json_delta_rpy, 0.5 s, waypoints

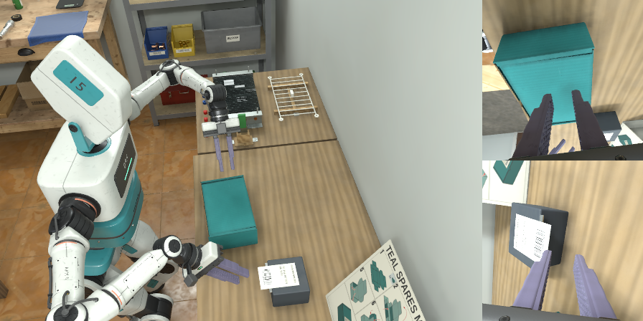R 498 -265 95, 70 10 -71, -70 -10 -71, 32. L 443 130 160, 12 -56 -82, 98 20 0, 27. Base. Camera 579 -938 1212, -6 72 -69, 100 3 -5

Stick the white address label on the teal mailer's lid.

{"right": {"position": {"x": 68.3, "y": 7.8, "z": -10.8}, "rotation": {"roll": 0.0, "pitch": 0.0, "yaw": -0.9}}, "left": {"position": {"x": -0.6, "y": -0.1, "z": 0.4}}}
